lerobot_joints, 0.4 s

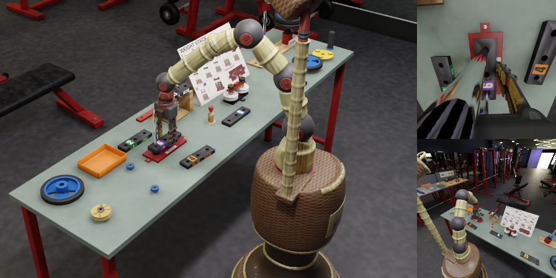R joints -19 15 20 98 -1 45 -66, 567 181 57, 4 0 -100, -100 6 -4, 49. Torso joints 99. Base. Camera -687 1802 1463, 44 -69 -57, -84 -54 1
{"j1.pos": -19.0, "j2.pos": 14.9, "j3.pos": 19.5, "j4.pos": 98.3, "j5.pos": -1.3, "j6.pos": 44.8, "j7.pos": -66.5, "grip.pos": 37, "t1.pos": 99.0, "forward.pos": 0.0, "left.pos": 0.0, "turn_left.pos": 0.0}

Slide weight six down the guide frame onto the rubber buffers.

{"j1.pos": -19.1, "j2.pos": 15.0, "j3.pos": 19.6, "j4.pos": 98.3, "j5.pos": -1.4, "j6.pos": 44.8, "j7.pos": -66.4, "grip.pos": 48, "t1.pos": 99.0, "forward.pos": 0.0, "left.pos": 0.0, "turn_left.pos": 0.0}
